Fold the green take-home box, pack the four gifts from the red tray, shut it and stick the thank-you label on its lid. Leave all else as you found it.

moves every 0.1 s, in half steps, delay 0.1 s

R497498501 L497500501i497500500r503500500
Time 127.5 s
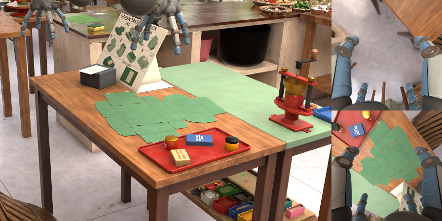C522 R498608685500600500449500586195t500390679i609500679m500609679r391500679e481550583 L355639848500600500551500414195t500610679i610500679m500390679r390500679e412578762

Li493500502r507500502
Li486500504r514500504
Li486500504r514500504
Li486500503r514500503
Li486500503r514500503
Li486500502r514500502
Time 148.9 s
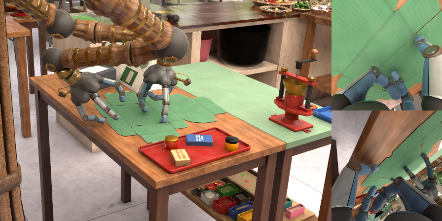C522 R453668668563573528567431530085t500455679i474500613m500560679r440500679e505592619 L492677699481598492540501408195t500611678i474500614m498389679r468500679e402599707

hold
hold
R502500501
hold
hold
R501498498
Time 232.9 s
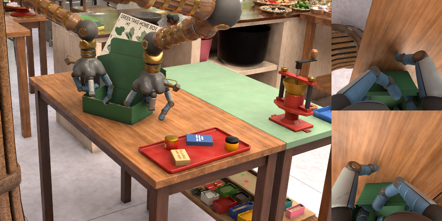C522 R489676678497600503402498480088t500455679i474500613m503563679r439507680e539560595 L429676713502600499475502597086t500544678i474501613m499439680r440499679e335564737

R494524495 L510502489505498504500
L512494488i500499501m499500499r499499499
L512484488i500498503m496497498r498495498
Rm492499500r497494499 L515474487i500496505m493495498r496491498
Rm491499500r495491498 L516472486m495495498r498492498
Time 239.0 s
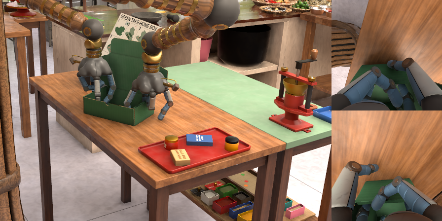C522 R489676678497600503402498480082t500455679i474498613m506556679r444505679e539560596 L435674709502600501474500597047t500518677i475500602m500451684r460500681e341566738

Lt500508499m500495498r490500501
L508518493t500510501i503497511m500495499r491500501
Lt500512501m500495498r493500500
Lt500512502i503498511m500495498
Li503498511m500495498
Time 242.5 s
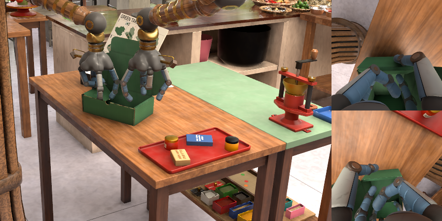C522 R486655673500600500402500479085t500455679i475500613m500560679r440500679e542546594 L436664703500600500471500596080t500540679i477501616m500441679r442499683e343562739

L488460488t500499499r505503500
L495480493t500498499r508503499
Lt500497499r511504498
Lr512505498
hold
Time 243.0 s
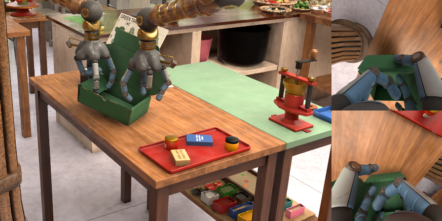C522 R486655673500600500402500479085t500455679i475500613m500560679r440500679e542546595 L434655701500600500471500596080t500540679i475500613m500440679r442499684e341557740

hold
hold
L500500496
hold
hold
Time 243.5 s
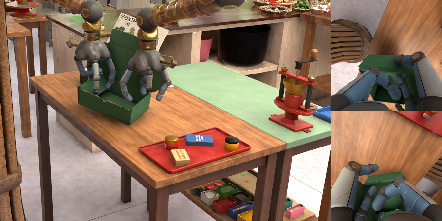C522 R486655673500600500402500479085t500455679i475500613m500560679r440500679e542546595 L434655701500600500471500596080t500540679i475500613m500440679r444501684e341557740

L499498497
hold
hold
hold
hold
hold
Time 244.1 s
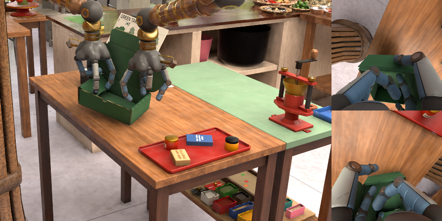C522 R486655673500600500402500479085t500455679i475500613m500560679r440500679e542546595 L433655701500600500471500596079t500539678i475500613m500440679r444501684e341557740

hold
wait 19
L503510504
L506522510
R499498497 L507530512e510512498
L509534513e512514497
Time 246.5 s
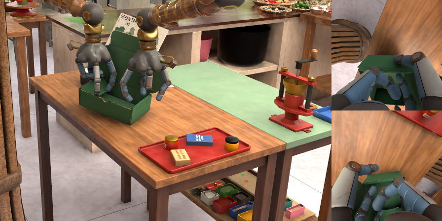C522 R486655673500600500402500479085t500455679i475500613m500560679r440500679e542546595 L434659702500600500471500596080t500540679i475500613m500440679r445501684e342559739

L507536512e511518496
L505536509
L503532504
L501526498
L499514497
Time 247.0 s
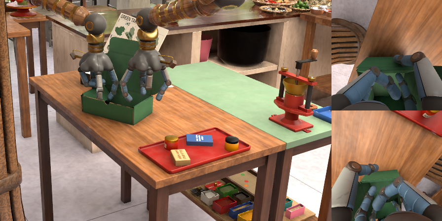C522 R486655673500600500402500479085t500455679i475500613m500560679r440500679e542546595 L436669705500600500471500596079t500540679i475500613m500440679r447501683e344563739

Lt500501501r496498500
Lt500502501r491495500
Lt500503501r490493500
Lr490494500
Lt500501500r496498500
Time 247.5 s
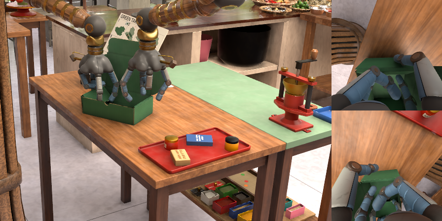C522 R486655673500600500402500479085t500455679i475500613m500560679r440500679e542546595 L436670705500600500471500596081t500541679i475500613m500440679r440496683e344564738

Lt500499500r503503500
Lr506504500
Lr505504500
Lr504502500
Lt500499499r505503500
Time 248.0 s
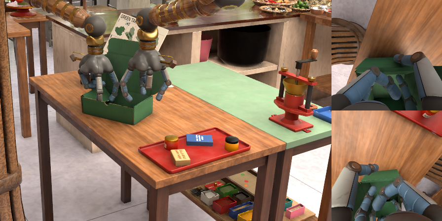C522 R486655673500600500402500479085t500455679i475500613m500560679r440500679e542546595 L436670705500600500471500596081t500541679i475500613m500440679r442498683e344564738

Lt500498499r507504500
Lt500497498r507504500
Lr506503500
Lr503501500
Lr499499500
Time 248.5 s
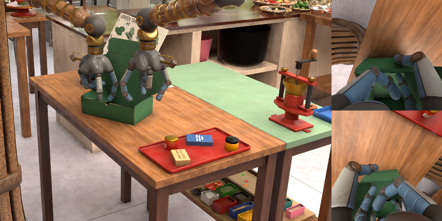C522 R486655673500600500402500479085t500455679i475500613m500560679r440500679e542546595 L436670705500600500471500596079t500539678i475500613m500440679r448502683e343564738

hold
R502502501501498503500
R502516519506486510500 Lt500503502r495498499
R504532533510478516500 L501498498t500504503r493497499
R505550527510486520500 Lr493497499
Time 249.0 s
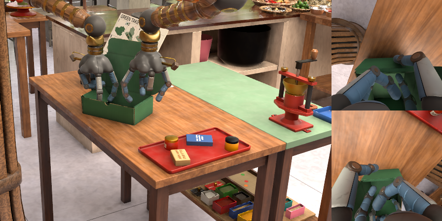C522 R486658676495600502404496472085t500455679i475500613m500560679r440500679e542548594 L436670705500600500471500596080t500540679i475500613m500440679r445499683e343564738

R507560512512496521500e501560470 Lt500500501r497499500
R506562501511500519500e502556463 Lt500498499r502501500
R507554495509500513500 L496498498r504502501
R508536493507500508500 L487506500500496500500
R508520493 L477512502500494500500m501500500
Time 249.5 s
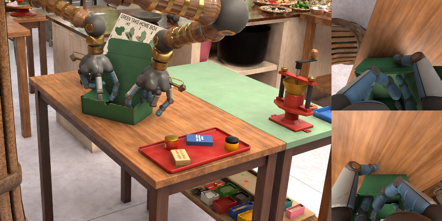C522 R487672679480598509407484467085t500455679i475500613m500560679r440500679e543562586 L436670705500600500471500596081t500541680i475500613m500440679r442499683e343564738

R507508495 L474516507r502501500
R504502497500500500500 L475518510r503501500
R504500497m501499500r502499499 L477518511i500500504r505502499
Rm503497500r504497498 L479518512i503501510r507503498
R504500497m505496500r506496498 L478516514i503503511m499500500r508504498
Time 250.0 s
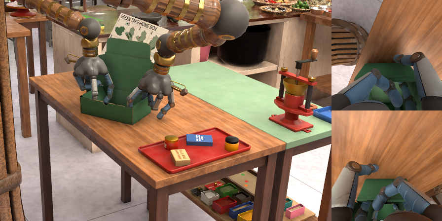C522 R489674678478597511407483467087t500455679i475500613m498561679r438502679e543564584 L430673707500600500468500595080t500540679i471499603m500440679r442499684e338565737

R504500495m506494499r508494498 L477514511i503504511r508504498
R504498495t500500499m506494499r508495499 L483508507i503503510r505503499
R504498495m503496499r506496500 L487496505i501499503r502502501
R507498495 L488494503500498500500i500498500m501500500r500504501
L490492502r500507502
